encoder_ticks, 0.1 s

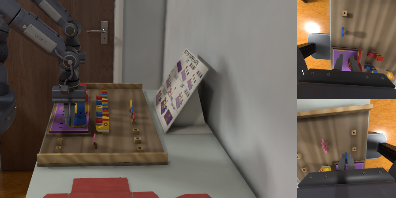R joints 15 23 8 108 -26 50 98, 422 -281 103, 0 6 -100, -100 0 0, 6. L joints -28 23 -28 113 -14 48 102, 407 208 124, 0 2 -100, 100 0 0, 22. Torso joints 513. Base. Camera 515 -1694 631, 12 95 -30, 99 -11 4
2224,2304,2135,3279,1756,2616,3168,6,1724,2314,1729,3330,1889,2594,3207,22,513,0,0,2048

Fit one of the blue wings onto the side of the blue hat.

2359,2339,2218,3227,1960,2639,2970,0,1604,2373,1666,3361,1761,2594,3373,22,513,0,0,2048
